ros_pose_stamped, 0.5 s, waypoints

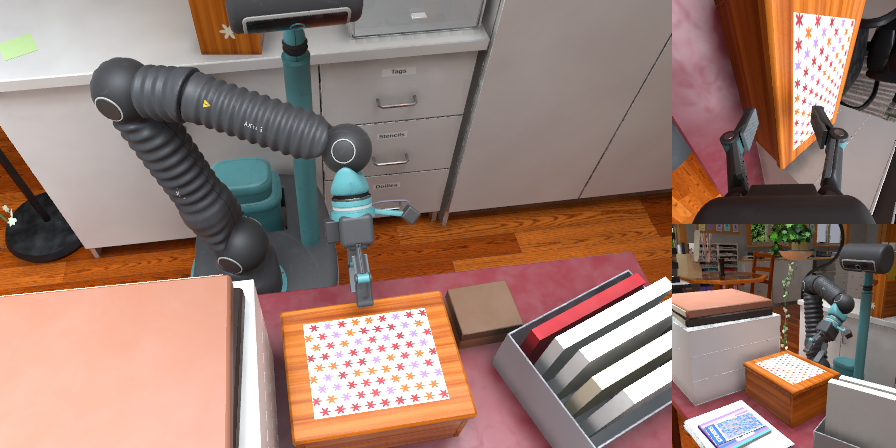R 323 220 747, 68 1 -73, 73 2 68, 65. Camera 740 131 1523, -58 7 -81, 13 99 -1
pose: {position: {x: 0.3226, y: 0.2196, z: 0.7470}, orientation: {x: 0.650, y: 0.666, z: 0.262, w: 0.258}}
gripper: {position: 0.0653}

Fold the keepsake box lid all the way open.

pose: {position: {x: 0.3473, y: 0.2197, z: 0.7320}, orientation: {x: 0.645, y: 0.661, z: 0.271, w: 0.270}}
